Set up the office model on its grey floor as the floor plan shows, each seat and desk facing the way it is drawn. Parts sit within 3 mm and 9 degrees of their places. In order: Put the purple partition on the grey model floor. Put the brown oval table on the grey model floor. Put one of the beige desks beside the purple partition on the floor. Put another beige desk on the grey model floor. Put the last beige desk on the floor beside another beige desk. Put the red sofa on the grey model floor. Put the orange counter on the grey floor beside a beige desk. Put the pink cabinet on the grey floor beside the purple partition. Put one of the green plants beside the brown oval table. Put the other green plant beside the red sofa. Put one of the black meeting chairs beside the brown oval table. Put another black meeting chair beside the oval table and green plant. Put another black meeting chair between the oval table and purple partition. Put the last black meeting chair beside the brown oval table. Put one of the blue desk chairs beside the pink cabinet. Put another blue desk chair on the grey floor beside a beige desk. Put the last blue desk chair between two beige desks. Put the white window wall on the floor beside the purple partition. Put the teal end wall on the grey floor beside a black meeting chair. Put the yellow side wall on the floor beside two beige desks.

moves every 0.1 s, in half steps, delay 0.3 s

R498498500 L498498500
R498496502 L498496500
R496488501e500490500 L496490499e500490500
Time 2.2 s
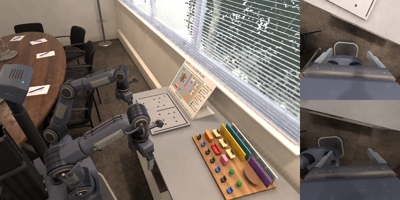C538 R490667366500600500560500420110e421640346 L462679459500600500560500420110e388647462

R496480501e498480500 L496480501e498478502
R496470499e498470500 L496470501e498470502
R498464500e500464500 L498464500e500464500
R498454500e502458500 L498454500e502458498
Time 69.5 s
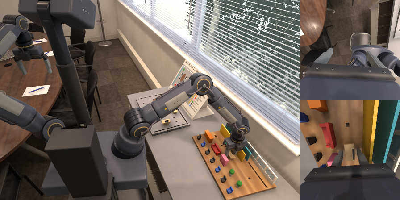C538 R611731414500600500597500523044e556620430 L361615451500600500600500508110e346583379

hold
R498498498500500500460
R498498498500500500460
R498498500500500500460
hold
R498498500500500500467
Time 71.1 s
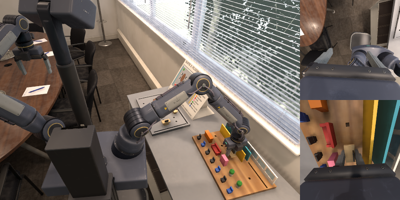C538 R611727415500600500597500523029e553615431 L361615451500600500600500508110e346583379

R418476584500540502500
R416488585500556500500
R416494585500564500500
R415498587500566502500e438478552
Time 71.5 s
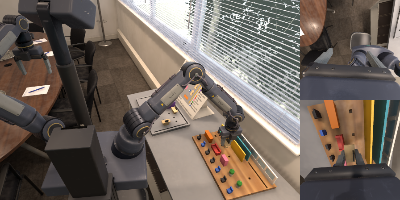C538 R602716425500600500599500515029e544605435 L361615450500600500600500509110e346583379

R418500586500564502500e438486554
R417500588500564500500e434488554
R415498587500566500500e430490551
R416498585500566500500e427496551
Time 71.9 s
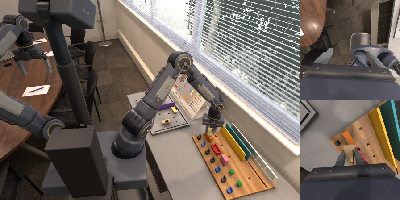C538 R582715446500600500594500465029e527597448 L361615451500600500600500508110e346583379

R416500585502564500500e422502552
R418502586502562500500e420508552
R420510584500554500500e423516548
R422520580500544500500e429524545
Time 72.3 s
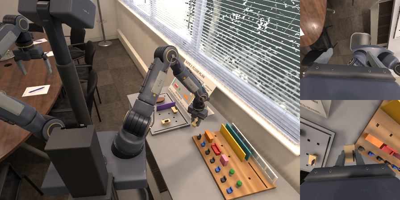C538 R564715465501600500566499425029e511596459 L361615451500600500600500508110e346583379

R435534566502528500500e450530540
R455544546
R479542521
R493532505
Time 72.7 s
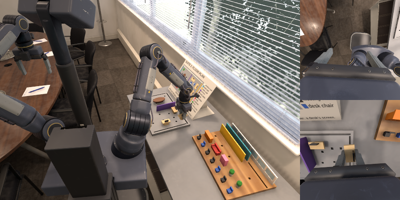C538 R548717481501600499537499407029e498599467 L361615451500600500600500509110e346583379

R500516498
hold
hold
hold
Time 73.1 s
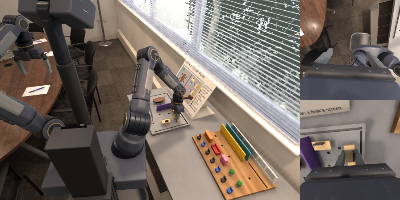C538 R542726488501600500532500405029e497606473 L361615451500600500600500508110e346583379

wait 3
R502500498
hold
R500498498
hold
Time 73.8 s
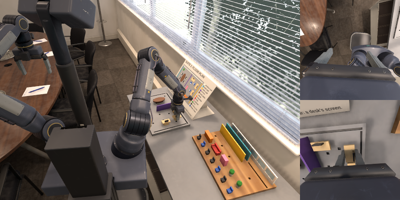C538 R542727488501600500533500405029e497606473 L361615451500600500600500508110e346583379

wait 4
R498504498
R498510498
R500514498
R500514500
R498516500
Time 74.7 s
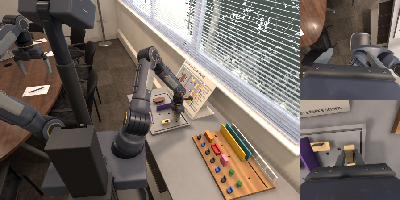C538 R542727487501600500533500405029e497606473 L361615451500600500600500508110e346583379

R498516498
R500510498
hold
hold
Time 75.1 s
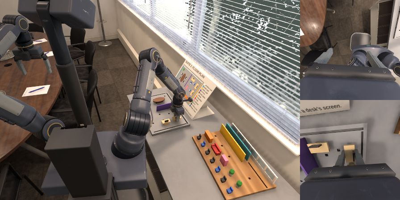C538 R542730488501600500533500405029e498608474 L361615451500600500600500508110e346583379

R500500498500500500513
hold
hold
hold
hold
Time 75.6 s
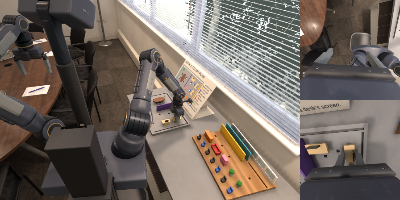C538 R542732488501600500533500405029e499609475 L361615451500600500600500508110e346583379

hold
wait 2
R500482498
R503462496
R512442484
